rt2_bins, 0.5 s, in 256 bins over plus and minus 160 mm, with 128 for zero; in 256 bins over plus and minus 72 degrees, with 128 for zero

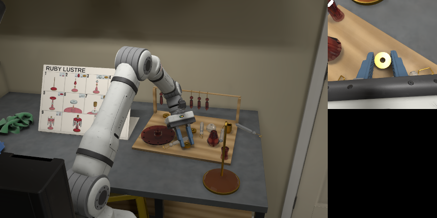R 544 -216 854, -55 -37 -75, -56 83 0, 31. Camera -516 -348 1607, 85 18 -49, 20 -98 -2

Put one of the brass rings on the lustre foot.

0 108 116 165 128 127 80 253
